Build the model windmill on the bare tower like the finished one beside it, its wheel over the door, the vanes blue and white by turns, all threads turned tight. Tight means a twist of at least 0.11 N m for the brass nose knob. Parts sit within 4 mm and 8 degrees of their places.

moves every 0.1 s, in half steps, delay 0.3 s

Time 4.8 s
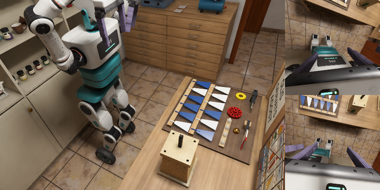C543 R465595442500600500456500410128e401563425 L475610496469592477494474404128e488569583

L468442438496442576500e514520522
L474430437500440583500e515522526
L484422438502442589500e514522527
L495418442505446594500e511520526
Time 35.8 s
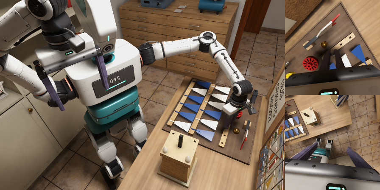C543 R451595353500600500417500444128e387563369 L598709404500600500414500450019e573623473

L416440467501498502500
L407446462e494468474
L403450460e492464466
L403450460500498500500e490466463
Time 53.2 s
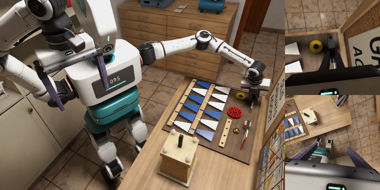C543 R451595353500600500417500444128e387563369 L649709449530595512585479451019e572628487

L500462500
L499456498
L499454498
L499454498
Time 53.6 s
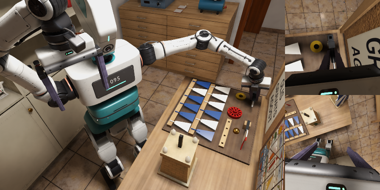C543 R451595353500600500417500444128e387563369 L649706449530595512585479451019e572628487

L490450494502504499500
L476440483502510499500
L452434468500516500500
L429434453500522500500e489486528
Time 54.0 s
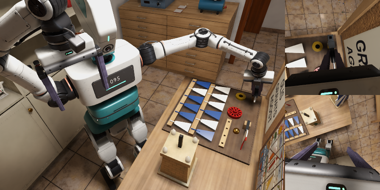C543 R451595353500600500417500444128e387563369 L648695448530595512585479451019e571626489

L416440444501528502500
L407446437501530502500
L405454436501532502500
L404456435501532502500
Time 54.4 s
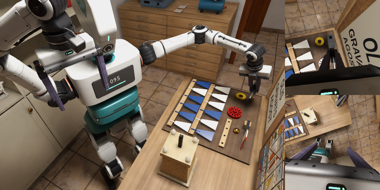C543 R451595353500600500417500444128e387563369 L636681440533594508576478439019e569624494

L404458435499532503500
L401460434499532503500e501474484
L401460434501534502500
L401458434501534502500
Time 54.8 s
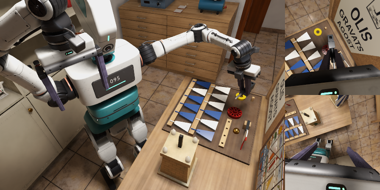C543 R451595353500600500417500444128e387563369 L615670426534594500559479422019e569622496

L400460432499532503500
L400462432499532503500
L400462432501534502500e498454452
L402462431501534502500e495450446
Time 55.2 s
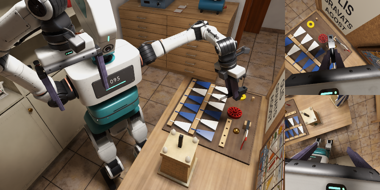C543 R451595353500600500417500444128e387563369 L594661412532594492538479410019e569616491

L402460431501534502500e493454443
L400462432499534503500e490456440
L403462433498532501500e484456438
L403460433498532501500e480458434
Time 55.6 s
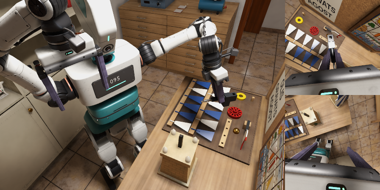C543 R451595353500600500417500444128e387563369 L572652397529594485514480403019e569607480

L402460431498534501500e474460430
L404462430500534500500e470462428
L404466430500534500500e465466428
L404472430498534501500e463472427
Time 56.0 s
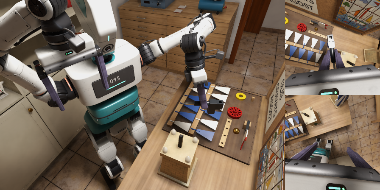C543 R451595353500600500417500444128e387563369 L550644382524595477490479403019e565597466

L411484435498530501500e466482432
L426500443498526501500e471492443
L451520460498518501500e485502461
L477534480498510501500e499510480
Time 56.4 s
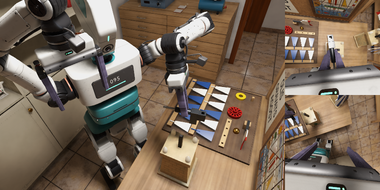C543 R451595353500600500417500444128e387563369 L528637367517595472465480409019e557589449

L493532495
L500516500
hold
hold
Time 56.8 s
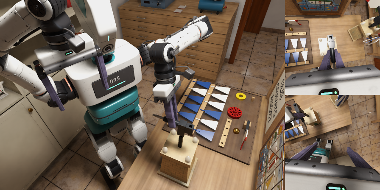C543 R451595353500600500417500444128e387563369 L519642359514594470454479413019e553589440

hold
L501504502
L501508502502500499500
L501510502
L500510500
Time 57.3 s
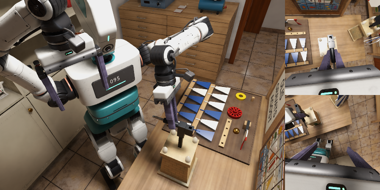C543 R451595353500600500417500444128e387563369 L519643359513594470455479413019e554590440

L500510500
L500510500
L500512500
L500512500
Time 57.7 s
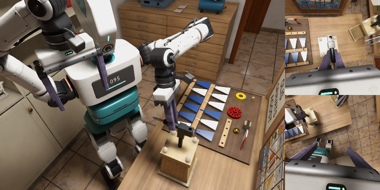C543 R451595353500600500417500444128e387563369 L519646360514595471455480413019e554591439

L500510500
L499510503
L499510503
L500510500
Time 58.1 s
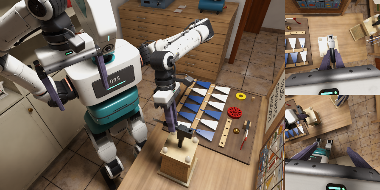C543 R451595353500600500417500444128e387563369 L519648359514595471455480413019e555592439

L500510500
L500510500
L500510500
L500510500
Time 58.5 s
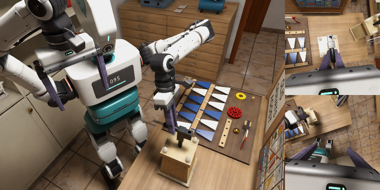C543 R451595353500600500417500444128e387563369 L519651360514595471455480413019e555593439

L500510500
L500512500
L500512500
L500510500
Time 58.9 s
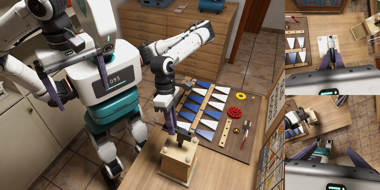C543 R451595353500600500417500444128e387563369 L519653360514595471455480413019e556593439

L500508500
L500506500
hold
hold
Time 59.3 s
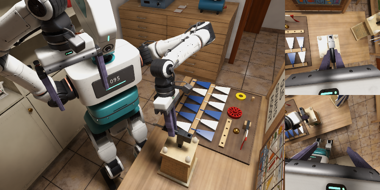C543 R451595353500600500417500444128e387563369 L519656360514595471455480413019e556595438

L500502500500500500517
hold
hold
hold
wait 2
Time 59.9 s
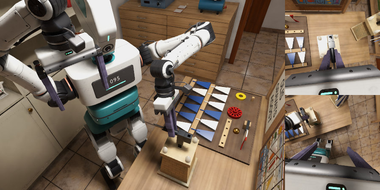C543 R451595353500600500417500444128e387563369 L519656360514594470455480413019e556595438

L500494500
L500480500e493486504
L500464500
L500456500
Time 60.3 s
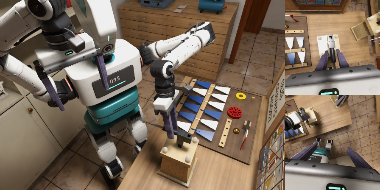C543 R451595353500600500417500444128e387563369 L519656360514595471455480413036e556595438

L506456504502502499500
L528462511502512499500
L550474519504524498500
L575500529504536495500
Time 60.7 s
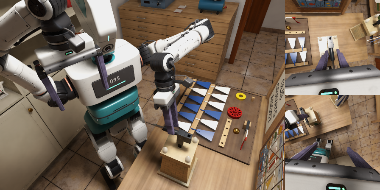C543 R451595353500600500417500444128e387563369 L519648360514595471454480413036e555592439

L592524536506544495500e546544564
L599538540506548495500e544550569
L599544540506548495500e538554566
L599550540506548495500e532556558
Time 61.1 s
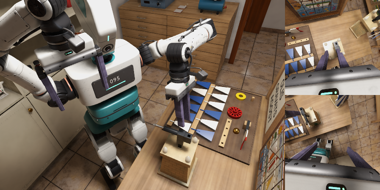C543 R451595353500600500417500444128e387563369 L532645365510595471436483425036e560595447

L600552539505548493500e524550551
L600552539505548493500e516542545
L599552540507548492500e511538539
L599552540507548492500e508534529
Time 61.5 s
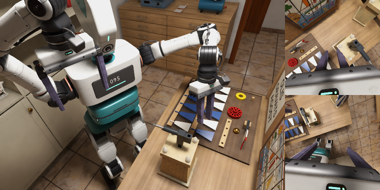C543 R451595353500600500417500444128e387563369 L555656373502596473413488452036e569607461

L599552540506548495500e506530521
L600552539506546495500e505526513
L600554539505546493500e505524504
L599554540505546493500e503518496
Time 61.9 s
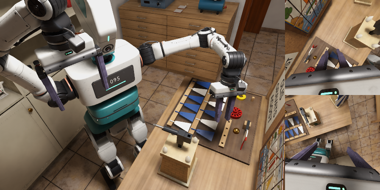C543 R451595353500600500417500444128e387563369 L577667382497597477401494487036e572616470

L598556538505544493500
L597560536505542493500
L591564534504540494500
L575570529502532495500
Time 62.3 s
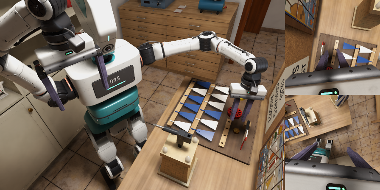C543 R451595353500600500417500444128e387563369 L599679391493598483402497521036e573621471

L556570518502524495500
L531560509502514495500
L512542501
L502520499
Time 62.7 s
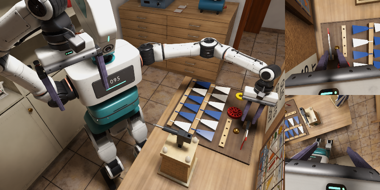C543 R451595353500600500417500444128e387563369 L617695399492599488411499546036e574627465

hold
hold
hold
hold
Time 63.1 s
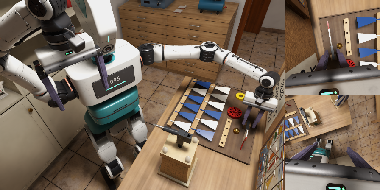C543 R451595353500600500417500444128e387563369 L620702400493599488413500550036e574631462

L500514500
L500528500500502500500
L500530500e496504493
L499524498
L500512500
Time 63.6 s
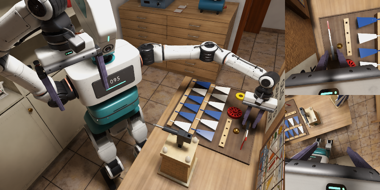C543 R451595353500600500417500444128e387563369 L620703400494599488413500550036e574632463

hold
hold
hold
L500500500500500500465
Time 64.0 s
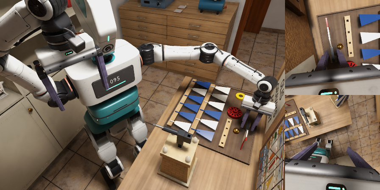C543 R451595353500600500417500444128e387563369 L620709399493599489414500551036e574633462

hold
hold
hold
hold
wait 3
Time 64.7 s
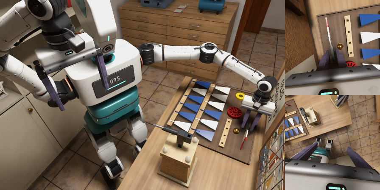C543 R451595353500600500417500444128e387563369 L620709400493599488414500551019e574633462

L499490498
L499472498
L499458498
L498454496
L489444492500494500500
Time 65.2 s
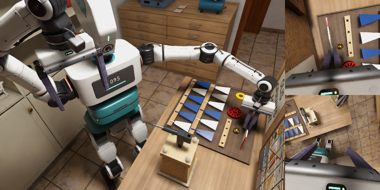C543 R451595353500600500417500444128e387563369 L620708400493599489414500551011e574633462

L473430482500486500500
L453418470498476501500
L434416459498464501500e497462513
L419422451498456501500e496464506
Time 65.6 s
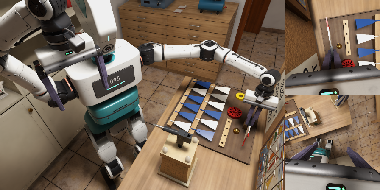C543 R451595353500600500417500444128e387563369 L619697398494599488413500549011e574629463

L412428446498452501500e495464494
L409432445499450503500
L409434445499450503500
L409436445498448501500
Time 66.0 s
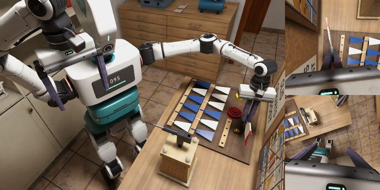C543 R451595353500600500417500444128e387563369 L605679390498599486403502525011e573621466

L407436446498446501500
L407436446498448501500e476452449
L409434445496448502500e470446446
L411434444497446499500e463448436
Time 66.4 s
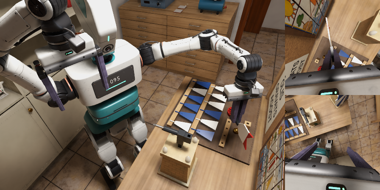C543 R451595353500600500417500444128e387563369 L585664378504599485401502487011e571614460

L411436444497446499500e452446428
L411438444498446501500
L413440443496446502500
L422456448496450500500
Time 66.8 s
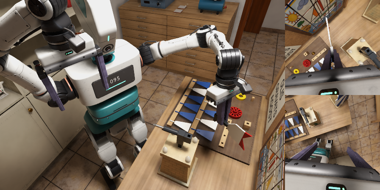C543 R451595353500600500417500444128e387563369 L565650366510599486414502448011e564602447

L437480456497458499500
L457508468497472499500
L481532485498486501500
L495534496e504506500
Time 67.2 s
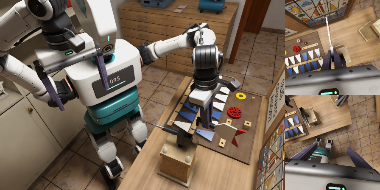C543 R451595353500600500417500444128e387563369 L546637354515598490442501419011e551593431

L502518499e504500503
hold
hold
L500500500
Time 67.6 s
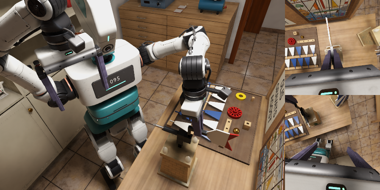C543 R451595353500600500417500444128e387563369 L540642349516598491453500412011e547593426

L500502500
L500506500501500497500
L500510500
L500512500
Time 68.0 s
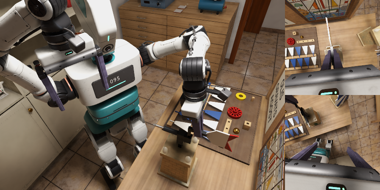C543 R451595353500600500417500444128e387563369 L540642349516598491453500412011e547593426

L500512500
L500510500
L500510500
L500512500
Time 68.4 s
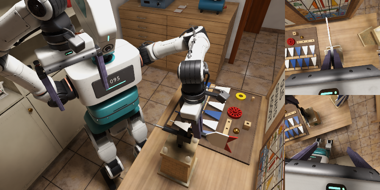C543 R451595353500600500417500444128e387563369 L540645349517598492453501412011e547593426

L500512500
L500510500
L500510500
L500512500
